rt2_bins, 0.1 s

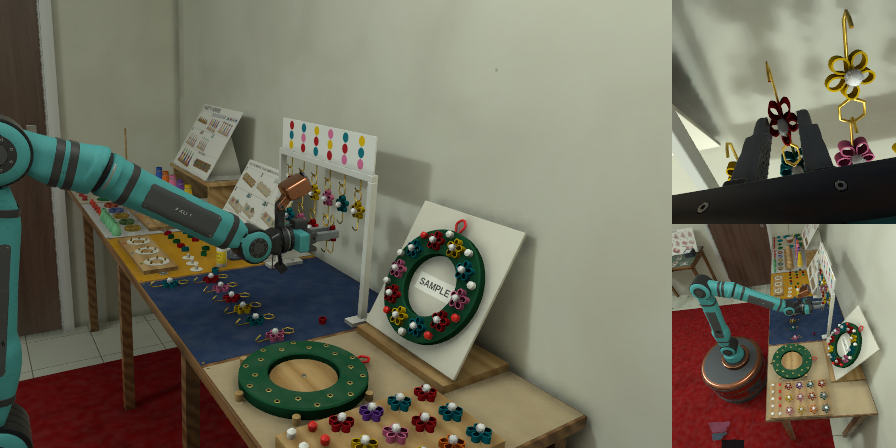R 838 -9 206, 100 0 1, 0 100 0, 26. Base. Camera 91 -1139 601, 54 80 -26, 84 -54 6

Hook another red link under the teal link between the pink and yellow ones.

0 132 128 125 128 128 128 205 128 128 128
